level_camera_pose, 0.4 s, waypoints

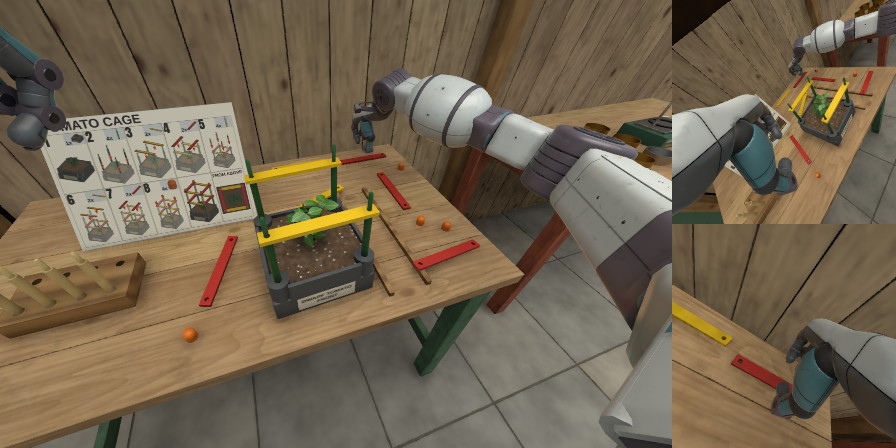R 91 438 865, -1 100 2, -33 -2 95, 23, tips 24 28 134, 25 88 135, 9 55 93. L -248 99 165, 0 100 0, -21 0 -98, 23, tips 24 -28 133, 25 -89 135, 9 -54 93. Base. Head -32 43. Camera 494, 0 68 73, 100 0 0
R523610466499600502467498595023t500500500i500500500m500500500 L438525291500600500479500402023t500500500i500500500m500500500 B500500500 E500500

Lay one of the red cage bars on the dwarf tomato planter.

R524611468499600503468497595023i499500500m500500499 L438525291500600500479500402024i500499500 E501500
